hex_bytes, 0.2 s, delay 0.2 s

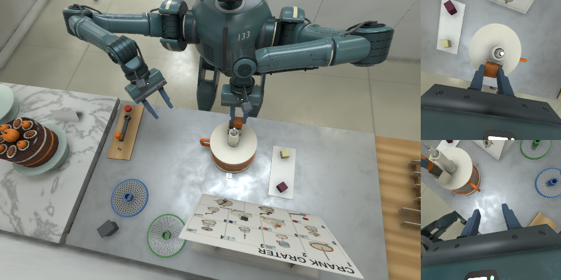R -201 618 375, 31 88 -37, -76 0 -65, 48. L 49 646 347, -3 97 -25, -99 1 15, 28. Base. Camera 1648, -6 92 39, 100 7 0

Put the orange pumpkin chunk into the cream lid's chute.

8008008008008008009037FB8097FF800800800C63800800800
